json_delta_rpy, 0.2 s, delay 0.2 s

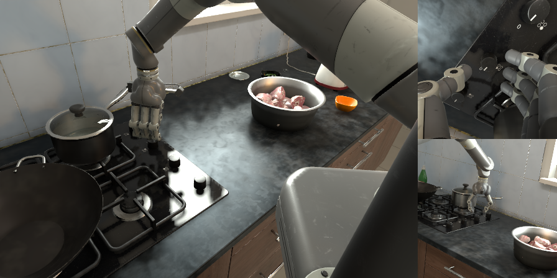R 568 484 80, 0 0 -100, -99 14 0, 51, tips 0 -38 176, 30 36 178, 0 36 178, -30 36 178. Camera -184 290 586, 81 1 -58, 5 -100 4

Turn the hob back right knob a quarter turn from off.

{"arm": {"position": {"x": -0.7, "y": 1.4, "z": -14.7}, "grip": 0.32, "thumb": {"thumb_x": 0.0, "thumb_y": -8.0, "thumb_z": 1.5}, "index": {"index_x": 0.0, "index_y": 4.1, "index_z": 0.7}, "middle": {"middle_x": 0.0, "middle_y": 2.2, "middle_z": 0.7}, "ring": {"ring_x": 0.0, "ring_y": 4.1, "ring_z": 0.7}}}
